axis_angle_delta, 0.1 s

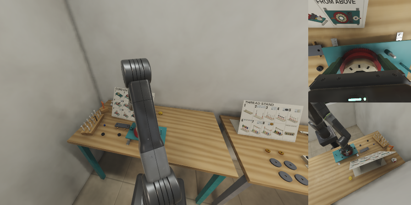R 514 149 905, -1 0 -100, -10 -99 0, 110. Base. Camera -80 10 1562, 82 8 -57, 10 -100 0

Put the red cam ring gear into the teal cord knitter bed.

position: 0.3 0.0 1.7; rotation: -0.86 0.49 -0.14 0.1
base: 0.0 0.0 0.0
